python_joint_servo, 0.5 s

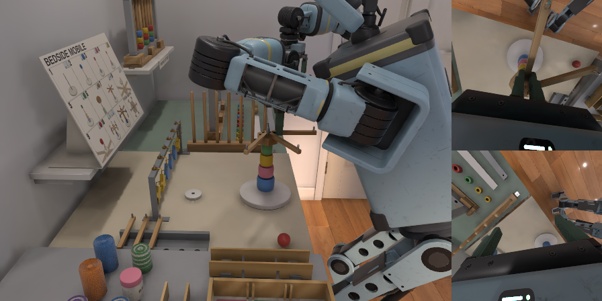R joints 148 64 -101 121 -70 97 -31, 404 -298 322, 0 0 -100, -100 3 0, 110. L joints 134 18 -96 126 -77 80 132, 318 27 236, 0 0 -100, -43 90 0, 11. Torso joints 405. Base. Camera 6 1000 653, 41 -80 -43, -89 -45 -1
right.servo_j([2.579, 1.113, -1.765, 2.113, -1.221, 1.697, -0.541])
right.gripper.move(0.110)
left.servo_j([2.346, 0.314, -1.677, 2.205, -1.336, 1.395, 2.295])
left.gripper.move(0.011)
torso.move(0.405)
base.move(0.000, 0.000, 0.000)

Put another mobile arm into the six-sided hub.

left.servo_j([2.303, 0.367, -1.640, 2.253, -1.359, 1.441, 1.827])
left.gripper.move(0.000)
